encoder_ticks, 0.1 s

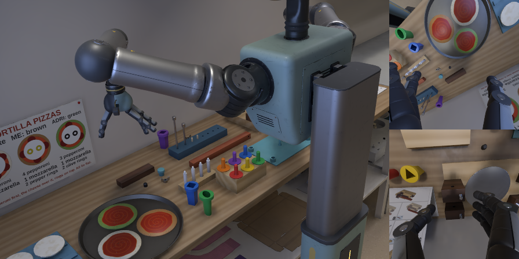R joints 99 54 -127 36 -68 31 -14, 572 -664 189, 12 3 -99, -3 100 3, 74, tips 0 -47 145, 23 45 146, 0 45 147, -23 45 147. L joints 133 57 -129 112 -80 20 9, 477 350 309, 0 -1 -100, 65 76 -1, 126, tips 0 76 145, 23 -103 129, 0 -74 147, -23 -102 130. Torso joints 868. Base. Camera -626 946 949, 68 -56 -47, -66 -75 -8
3171,2662,603,2458,1272,2396,1889,74,0,-47,145,23,45,146,0,45,147,-23,45,147,3559,2700,581,3325,1137,2273,2149,126,0,76,145,23,-103,129,0,-74,147,-23,-102,130,868,0,0,2048

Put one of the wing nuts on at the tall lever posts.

3166,2658,598,2446,1275,2407,1885,74,0,-47,145,23,46,146,0,45,147,-23,45,147,3559,2697,583,3328,1137,2273,2155,126,0,76,145,23,-103,129,0,-74,147,-23,-103,129,868,-2,-13,2048
